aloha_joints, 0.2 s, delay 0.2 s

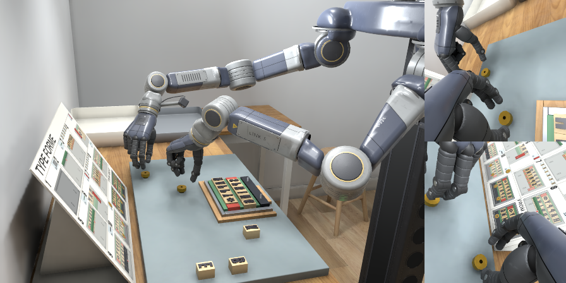R joints 28 71 -72 39 99 -62 -61, 670 -182 71, 4 6 -100, 51 86 7, 36, tips 15 22 124, 24 72 125, 6 73 126, -10 40 66, -22 39 60. L joints 9 54 -57 69 53 -62 -13, 569 -66 76, 3 -5 -100, -55 83 -6, 34, tips 15 -22 124, 24 -71 126, 7 -72 125, -10 -40 66, -22 -39 60. Torso joints 586. Base. Camera 756 858 518, -25 -90 -35, -97 26 3
[0.151, 0.943, -0.994, 1.211, 0.917, -1.088, -0.230, 0.36, 0.015, -0.022, 0.124, 0.024, -0.071, 0.126, 0.007, -0.072, 0.125, -0.010, -0.040, 0.066, -0.022, -0.039, 0.060, 0.495, 1.240, -1.252, 0.682, 1.728, -1.085, -1.067, 0.37, 0.015, 0.022, 0.124, 0.024, 0.072, 0.125, 0.006, 0.073, 0.126, -0.010, 0.040, 0.066, -0.022, 0.039, 0.060, 0.586, 0.000, 0.000, 0.000]

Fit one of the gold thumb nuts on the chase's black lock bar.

[0.120, 0.966, -0.974, 1.113, 0.998, -1.052, -0.368, 0.36, 0.015, -0.022, 0.124, 0.023, -0.072, 0.126, 0.007, -0.072, 0.125, -0.010, -0.040, 0.066, -0.021, -0.039, 0.060, 0.495, 1.239, -1.252, 0.683, 1.728, -1.085, -1.067, 0.37, 0.015, 0.022, 0.124, 0.024, 0.072, 0.125, 0.006, 0.073, 0.125, -0.010, 0.040, 0.066, -0.021, 0.039, 0.060, 0.586, 0.000, 0.000, 0.000]
